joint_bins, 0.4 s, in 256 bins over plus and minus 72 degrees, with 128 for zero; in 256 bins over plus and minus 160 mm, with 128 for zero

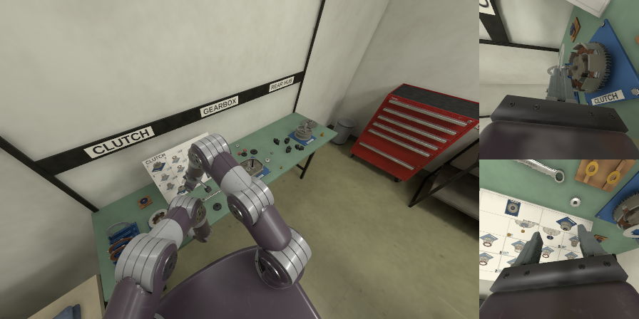R joints -15 52 5 94 -18 1 -7, 583 -48 170, 44 12 -89, -60 78 -20, 69. L joints -39 69 33 79 80 -78 90, 479 127 109, 73 65 -21, -17 -12 -98, 2. Torso joints 823. Base. Camera 15 -38 892, 61 -32 -72, -47 -88 0

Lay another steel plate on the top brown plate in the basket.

128 128 128 128 128 128 128 187 128 139 126 118 128 128 128 0 128 128 128 128
